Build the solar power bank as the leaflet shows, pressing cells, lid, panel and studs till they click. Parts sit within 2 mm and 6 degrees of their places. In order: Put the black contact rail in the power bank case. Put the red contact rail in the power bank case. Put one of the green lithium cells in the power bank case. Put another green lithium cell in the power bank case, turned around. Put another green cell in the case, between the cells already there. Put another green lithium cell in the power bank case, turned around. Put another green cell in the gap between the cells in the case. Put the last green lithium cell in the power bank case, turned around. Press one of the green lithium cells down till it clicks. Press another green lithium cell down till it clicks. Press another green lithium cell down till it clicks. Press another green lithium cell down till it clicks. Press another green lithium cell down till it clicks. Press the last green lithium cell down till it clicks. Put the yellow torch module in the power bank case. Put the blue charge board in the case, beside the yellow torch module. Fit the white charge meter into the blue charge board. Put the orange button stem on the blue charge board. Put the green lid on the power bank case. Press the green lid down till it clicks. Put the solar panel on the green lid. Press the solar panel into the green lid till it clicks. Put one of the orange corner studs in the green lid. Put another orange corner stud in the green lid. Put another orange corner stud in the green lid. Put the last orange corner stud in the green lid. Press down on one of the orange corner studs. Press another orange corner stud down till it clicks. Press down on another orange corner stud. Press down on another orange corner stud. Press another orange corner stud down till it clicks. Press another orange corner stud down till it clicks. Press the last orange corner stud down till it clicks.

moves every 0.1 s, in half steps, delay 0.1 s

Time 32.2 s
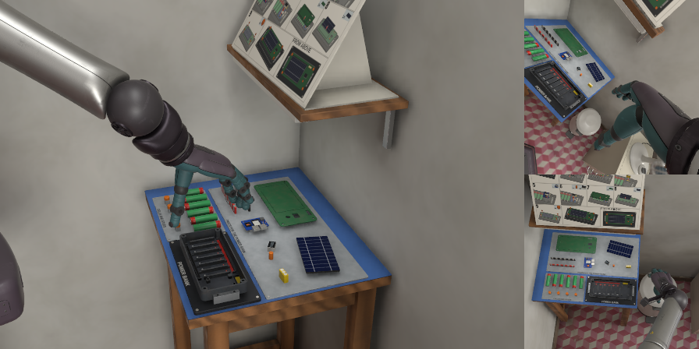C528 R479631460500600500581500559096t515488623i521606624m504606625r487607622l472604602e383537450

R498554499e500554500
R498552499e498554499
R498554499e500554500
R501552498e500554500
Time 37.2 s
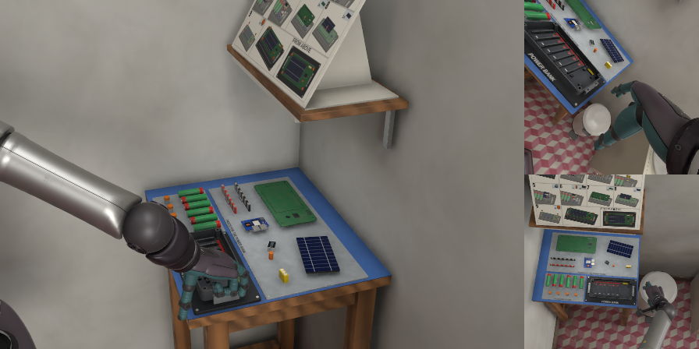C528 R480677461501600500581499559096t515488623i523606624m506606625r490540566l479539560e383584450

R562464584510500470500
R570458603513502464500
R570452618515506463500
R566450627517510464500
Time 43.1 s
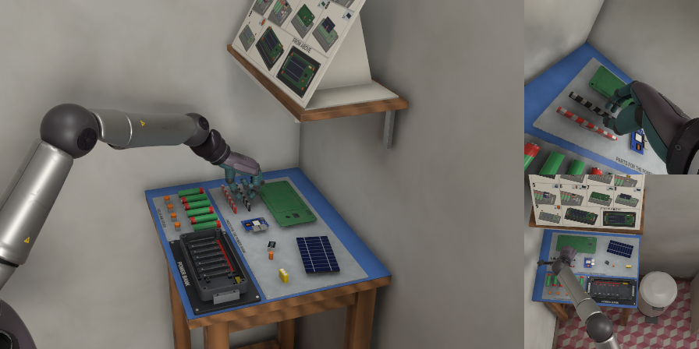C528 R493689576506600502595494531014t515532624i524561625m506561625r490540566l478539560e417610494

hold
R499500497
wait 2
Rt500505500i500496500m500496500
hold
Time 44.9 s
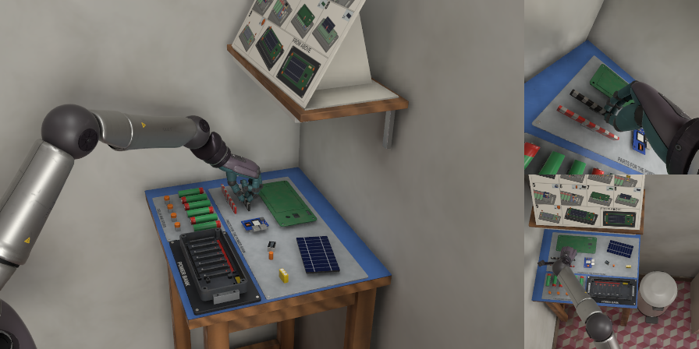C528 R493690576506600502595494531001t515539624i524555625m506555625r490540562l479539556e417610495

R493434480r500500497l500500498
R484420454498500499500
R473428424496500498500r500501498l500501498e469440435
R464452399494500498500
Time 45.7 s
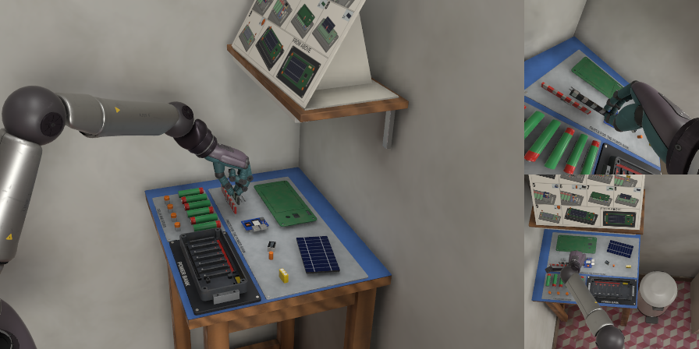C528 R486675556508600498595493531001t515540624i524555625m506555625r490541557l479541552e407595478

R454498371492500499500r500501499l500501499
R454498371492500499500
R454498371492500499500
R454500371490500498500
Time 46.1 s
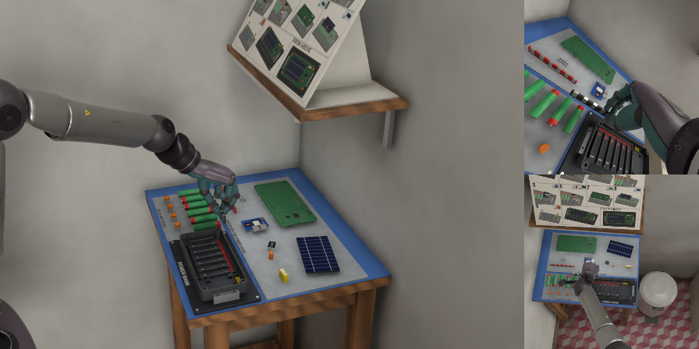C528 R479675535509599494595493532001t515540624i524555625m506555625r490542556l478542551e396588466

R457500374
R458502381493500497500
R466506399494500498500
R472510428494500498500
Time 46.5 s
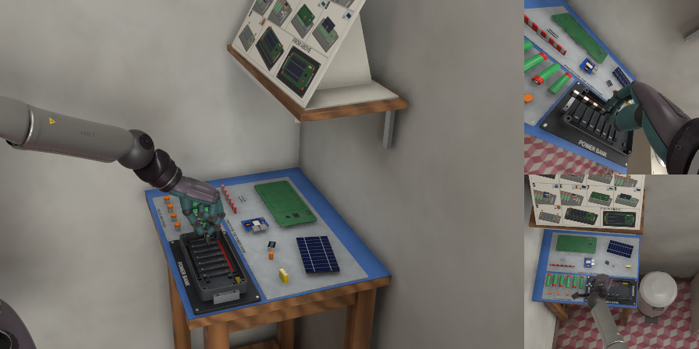C528 R472675514510599490595493532001t515540624i524555625m506555625r490542556l478542551e384584454

R484512454
R492508477
hold
hold
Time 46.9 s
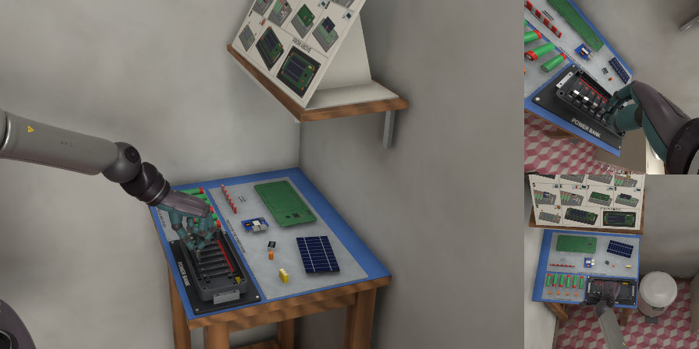C528 R468677505511599487594493532001t515540624i524555625m506555625r490542556l478542551e379584450

hold
R498506499501498498500
R496512500
R496524500500498496500
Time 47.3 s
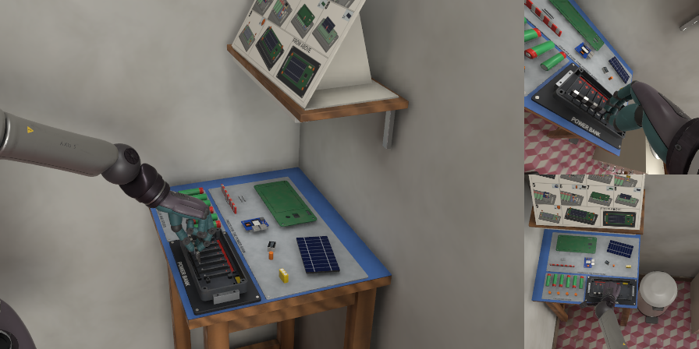C528 R468678505512598487594493533001t515540624i524555625m506555625r490542556l478542551e379584449

R497530501
R497530501501498498500
R498522504
hold
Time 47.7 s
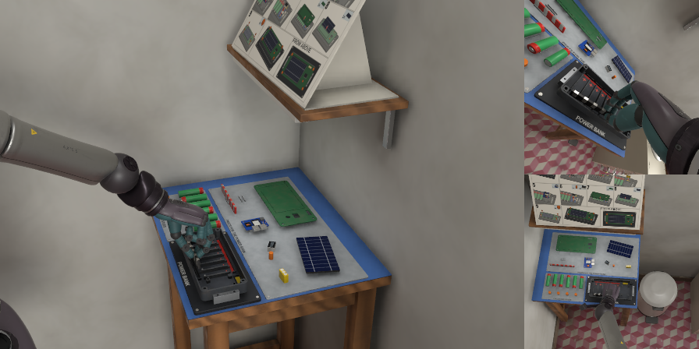C528 R468682505513598487594491533001t515540624i524555625m506555625r490542556l478542551e381584451

hold
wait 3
R499498497
R500496496
R500494496498500499500
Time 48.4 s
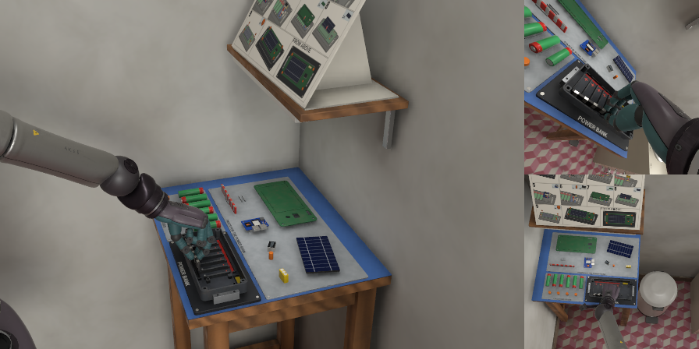C528 R468683506513598488594491534001t515540624i524555625m506555625r490542556l478542551e381584452

R500492496
hold
Rt501510497i498494498m500494497r500501500
R501498498
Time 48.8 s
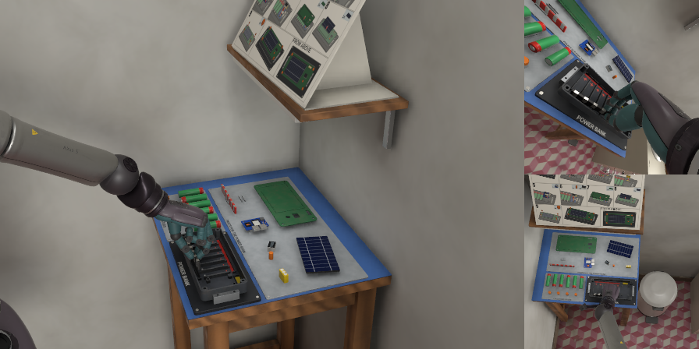C528 R468682505514598487594491534001t515540624i524555625m506555625r490542556l478542551e381584451

hold
hold
R501498498501500503500
R501498498502500505500
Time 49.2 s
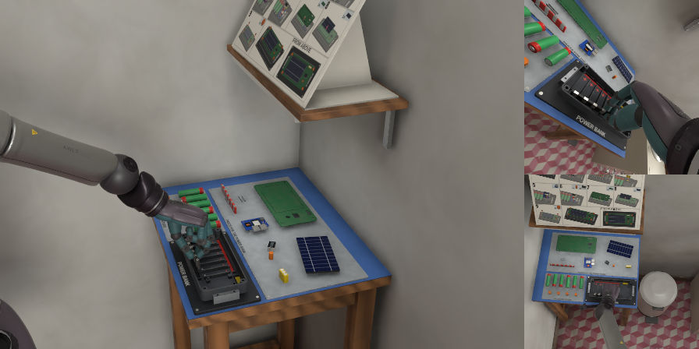C528 R468682505514598487594491534001t515539624i523555625m507555625r490543556l478542551e381584451

hold
hold
hold
hold
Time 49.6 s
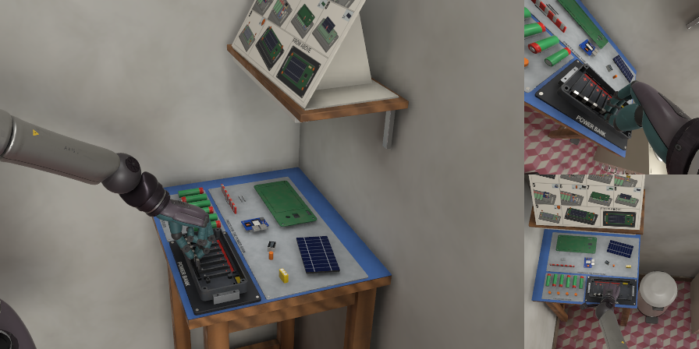C528 R468682505512599488594493534001t515539624i523555625m507555625r490543556l478542551e381584451

R501500498502500501500
hold
hold
R499498497502500501500
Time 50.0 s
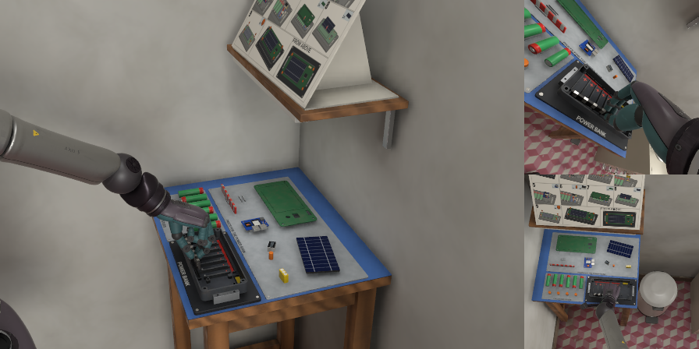C528 R468682505511599488594493534001t515539624i523555625m507555625r490543556l478542551e381584451

hold
hold
hold
R501502498
R500506500
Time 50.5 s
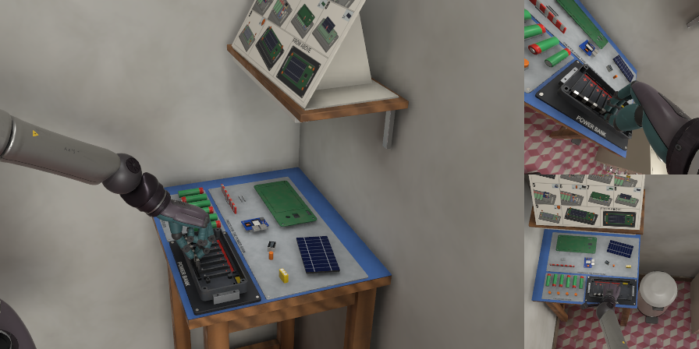C528 R468682505511599489594493534001t515539624i523555625m507555625r490543556l478542551e381584451

hold
R497506501501500503500
R497504501
hold
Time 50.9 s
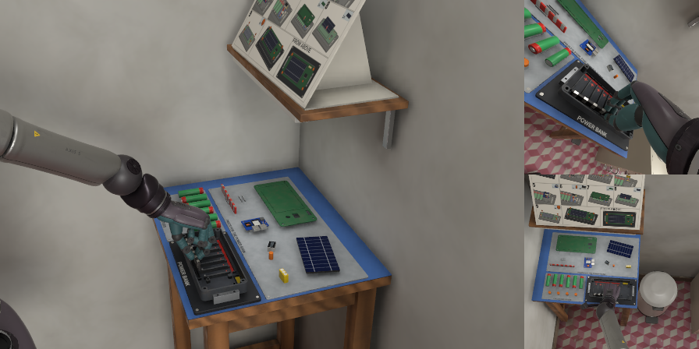C528 R468683505510599489594494534001t515539624i523555625m507555625r490543556l478542551e382584452

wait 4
R500500500
hold
hold
Rt501505498i500497499m499497499
Rt501500500i500501500m500500501
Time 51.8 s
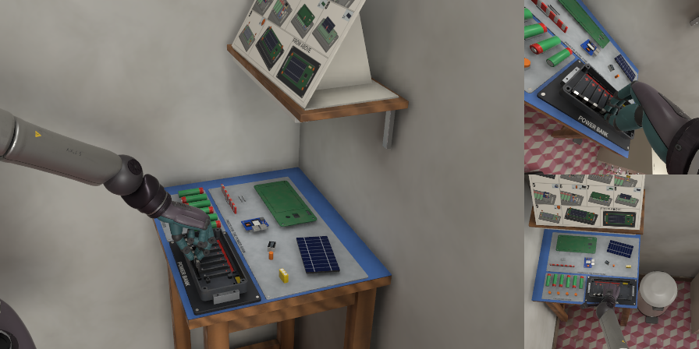C528 R468683506510599489594494534001t515539624i523555625m507555625r490543556l478542551e382584452

Rt500498500i500502500m500502500
Rt500496500i500504500m501504499
Rt500494500i500506500m500506499r500499502l500499501
Rt500494500i500504500r500500504l501497503
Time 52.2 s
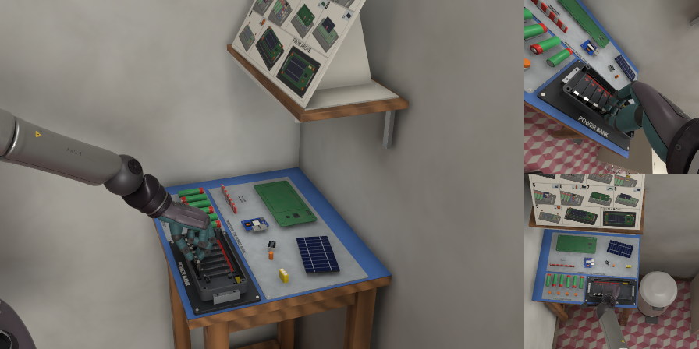C528 R468683506510599489594494534005t515537624i523557625m507557625r490543556l478542551e382584452

Rt500497500r500499503l500499504
Rr500498506l500499503
Rr500498505l501499505
R499492497r500499505
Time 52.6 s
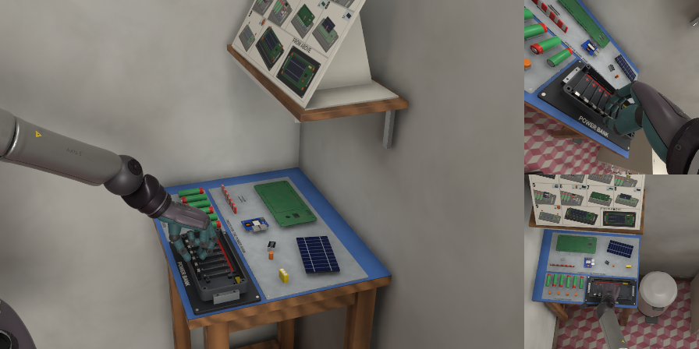C528 R468684506510599489594494534015t515532624i523561625m507562625r490541561l478540554e382584452

R501484503r500500502l501500504
R502470510r500500502l500500502
R509468536503500499500r500500501
R518474572504500500500
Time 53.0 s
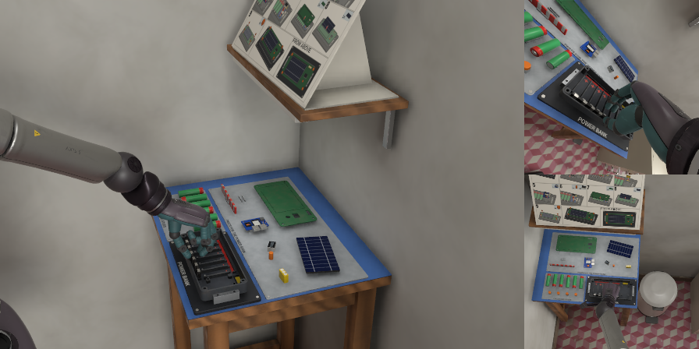C528 R468681506510599489594494534015t515532624i523561625m507562625r490540566l479539559e381584451

R525486606506500502500
R532494626507500503500
R534498633507500503500
R532498637508502501500
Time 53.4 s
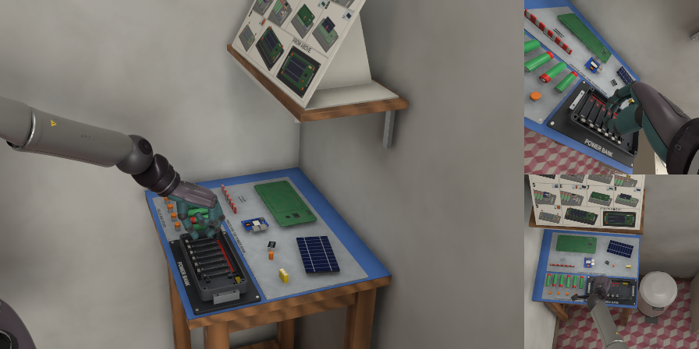C528 R472678524509599492594494533015t515532624i523561625m507562625r490540566l479539560e391586461

R532498637508502501500
R532498637508502501500
R532500637510500502500
R532500637510500502500e564552581
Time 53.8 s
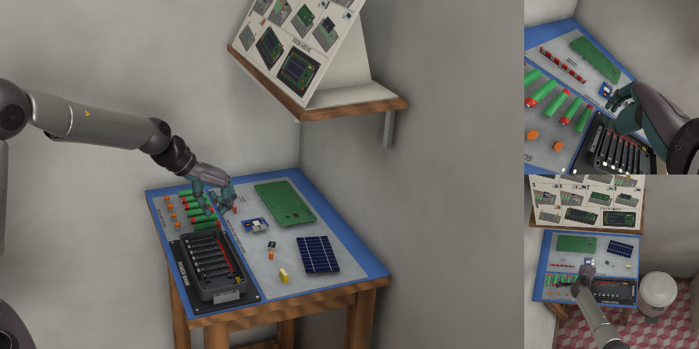C528 R478678547507600496595494532015t515532624i523561625m507562625r490540566l479539560e402592474

R532510630508500501500
R529528618508502501500
R523542590
R514546556
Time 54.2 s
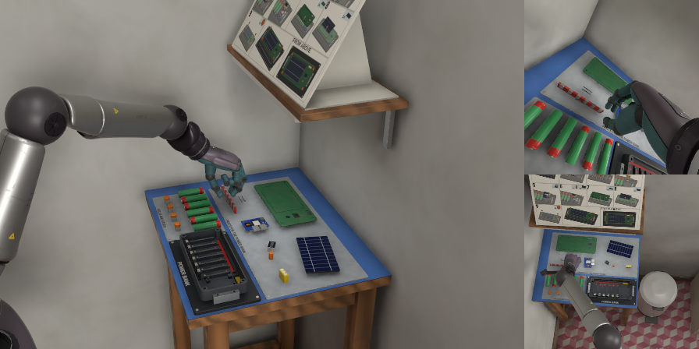C528 R483680566506600500595494532015t515532624i523561625m507562625r490540566l479539560e409599484

R507536525
R501522507
R500508500
hold
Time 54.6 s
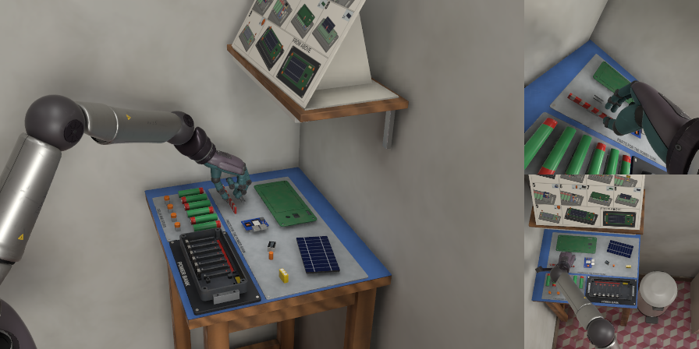C528 R485686574506600501595494531015t515532624i523561625m507562625r490540566l479539560e412604491

hold
R501506498
R501512498
R499516497
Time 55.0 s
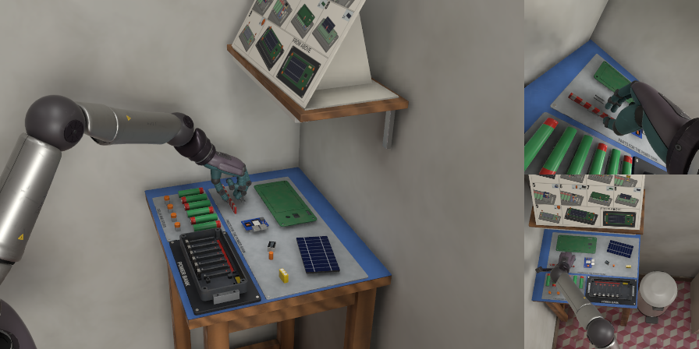C528 R485687574506600502595494531015t515532624i523561625m507562625r490540566l479539560e413605491

R499516497
hold
hold
hold
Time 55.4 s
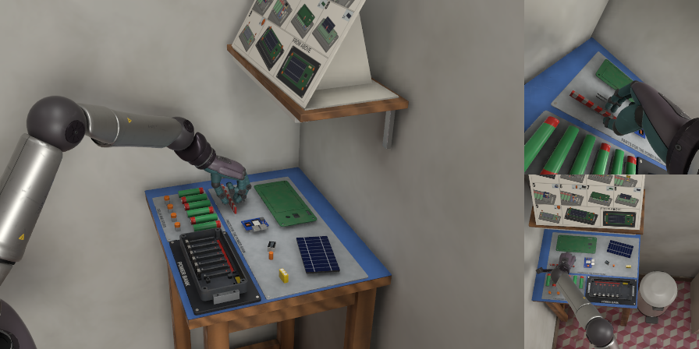C528 R484690574506600502595494531015t515532624i523561625m507562625r490540566l479539560e413605492

hold
hold
hold
R500496496
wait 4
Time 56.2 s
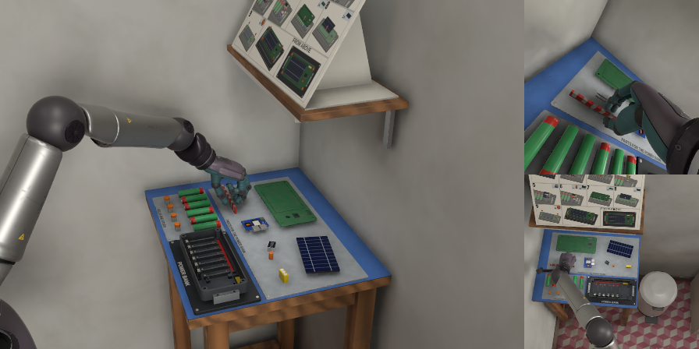C528 R484690574506600502595494531015t515532624i523561625m507562625r490540566l479539560e413605492

Rt500505500i501496500m500496500
hold
Ri500495500m500496500
Rt500504500i500495500m500496500
Rt500504500i500495500m500496500
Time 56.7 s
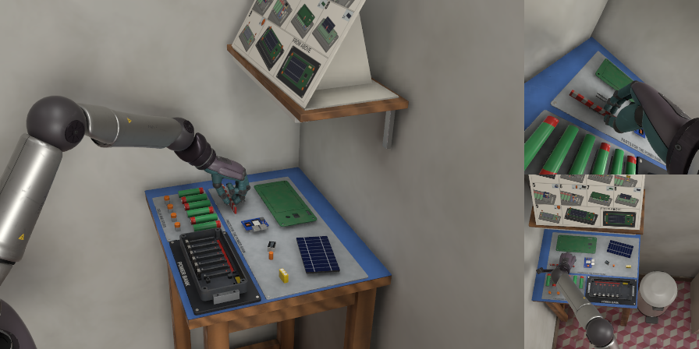C528 R484690574506600502595494531005t515537624i524557625m507558625r490540566l479539560e413605492

Rt500504500i500495500m500496500
Rt500501499i499498499m499500500
Rt501505498i499497498m499499499r500500499
Rt501510496i498496498m499497498r500500497l500500498
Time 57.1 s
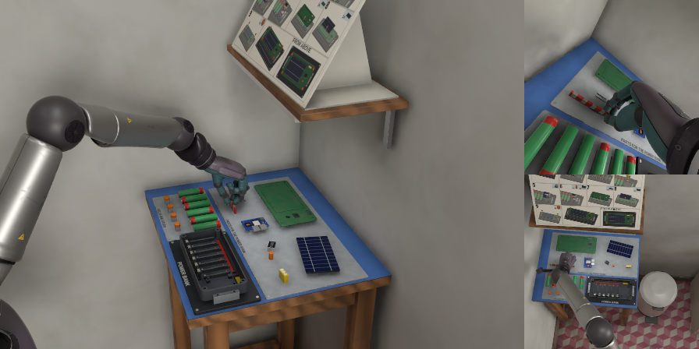C528 R484690574506600502595494531002t515537624i524554626m506555625r490540566l479539560e413605492

Rt501513496i499494498m500495498l501500497
R501496498r500500497
R501492498t501511497r500500497l501501497
R500478496r500500497
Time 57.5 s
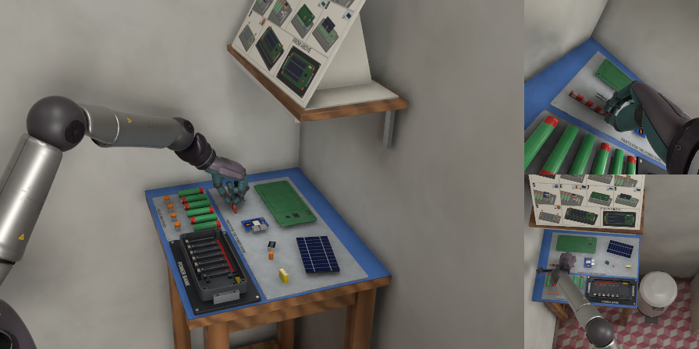C528 R485690574506600502595494531001t515539624i524554626m506555625r490540563l479539557e413605492

R500456496i498494498r500500497l500500498
R500434480r500500497l500500498
R499420456498500499500
R499426424496500498500r500501498l500501498
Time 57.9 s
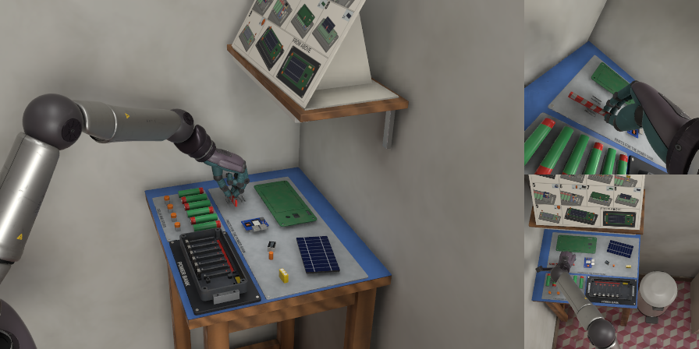C528 R485683572506600502595493531001t515539624i524554626m507555625r490540559l479540554e412603490

R500450396493500497500
R501474377490500498500
R502490369490500498500r499501499l500501499
R501496366490500498500
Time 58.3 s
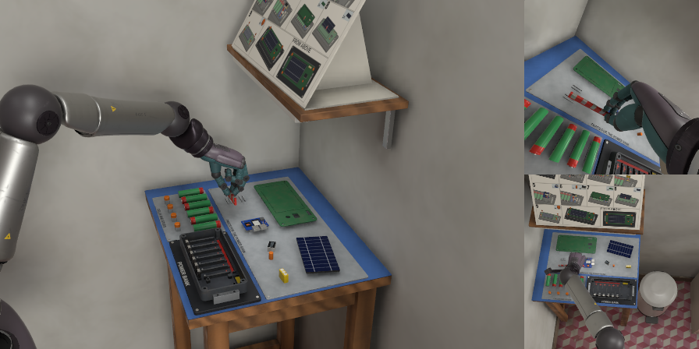C528 R485675556508600498595493531001t515539624i524554626m507555625r491541557l479541552e407596479

R500498366491500496500
R500500366489500495500r500501499
R500500366488500497500
R500500370490500498500
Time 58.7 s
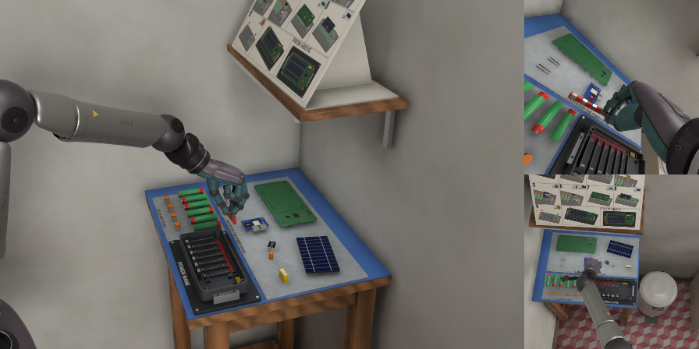C528 R485675531510599491595493532001t515539624i524554626m507555625r490542556l478541551e398588466

R501502377490500498500
R500506396
R499510424494500498500
R499510454496500498500
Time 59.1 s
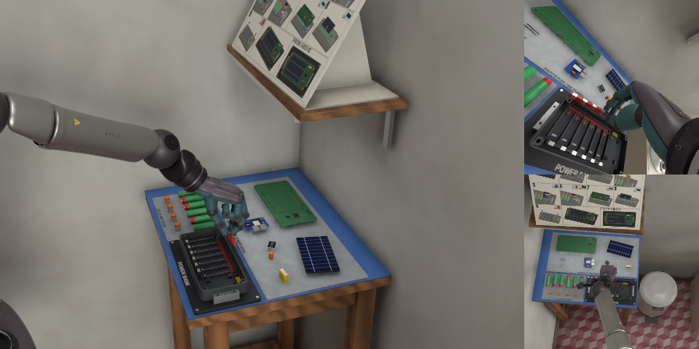C528 R485675515511599487594494532001t515539624i524554626m507555625r490542556l478541551e394586460

R499508476
hold
hold
R499498497
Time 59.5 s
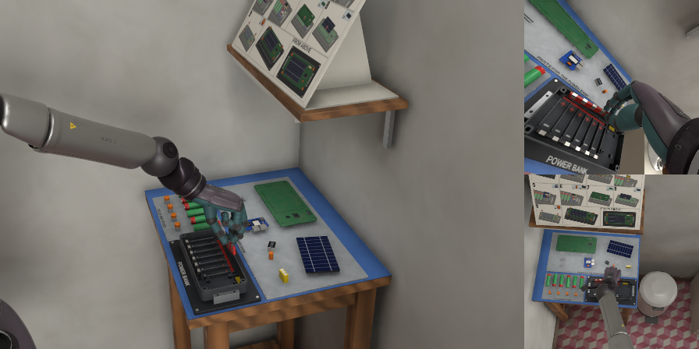C528 R485677510512598486594494532001t515539624i524554626m507555625r490542556l478541551e392586458

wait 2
R499502497502504501500
R498510499502508501500
R498522499504508502500
R497532501502506501500
R497530501
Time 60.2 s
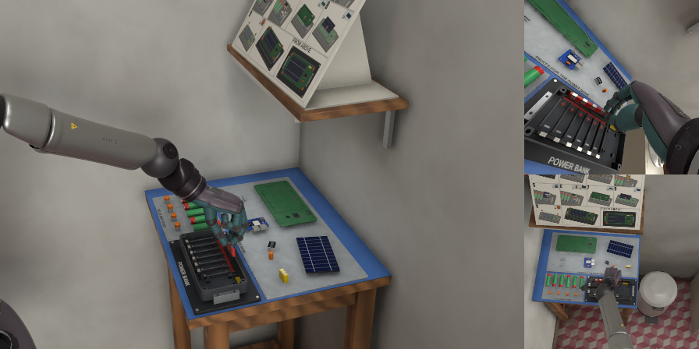C528 R485678510511598486595494529001t515539624i524554626m507555625r490542556l478541551e393586459

R497524503
hold
hold
hold
